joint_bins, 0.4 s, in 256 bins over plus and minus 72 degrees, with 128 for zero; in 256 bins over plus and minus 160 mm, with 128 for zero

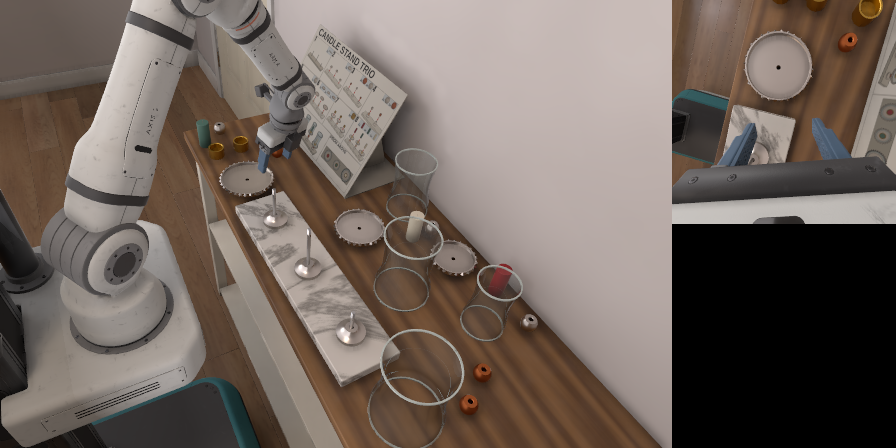R joints -30 31 113 27 36 77, 455 301 131, -10 25 -96, 93 37 0, 69. Torso joints 480. Base. Camera 117 -595 865, 36 62 -70, 89 -45 6

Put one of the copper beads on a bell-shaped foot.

113 144 100 99 135 177 160 128 128 128 128
